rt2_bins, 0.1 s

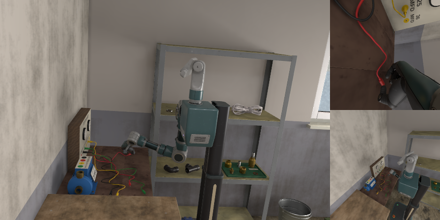R 379 -465 16, -38 -46 -80, 79 -61 -2, 12, tips 18 28 106, 17 66 108, 6 43 74, -10 41 66, -21 39 60. Base. Camera 414 1512 851, -13 -96 -24, -99 11 8

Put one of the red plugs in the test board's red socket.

0 128 128 125 128 128 128 222 128 128 128 128 128 128 128 128 128 128 128 128 128 128 128 128 128 128
